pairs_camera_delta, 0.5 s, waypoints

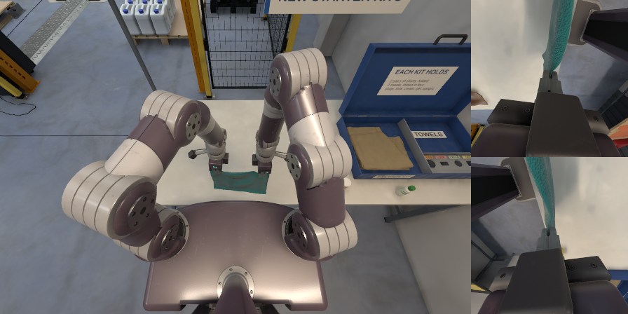R 114 68 798, 4 59 81, 3 -81 59, 4. L -78 57 804, -5 57 82, -4 82 -57, 4. Base. Head 0 62. Camera 1763, 0 -47 -88

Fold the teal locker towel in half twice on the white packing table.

R: position x=+0 y=+12 z=-6 rotation rx=-1.2 ry=-0.7 rz=-0.2 grip=-4 | L: position x=+0 y=+12 z=-6 rotation rx=-1.2 ry=+0.2 rz=-0.7 grip=-4 | base forward=+0 left=+0 turn_left=+0.0
